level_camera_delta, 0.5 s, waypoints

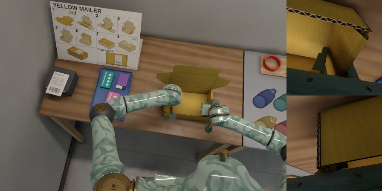R 329 1155 397, 6 84 54, -99 -1 11, 9. L 126 1151 427, 2 96 28, -99 -1 10, 30. Base. Camera 1179, 1 93 36, 100 -1 0

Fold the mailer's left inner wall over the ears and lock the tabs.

R502509500502500499499 L493492504534500497481
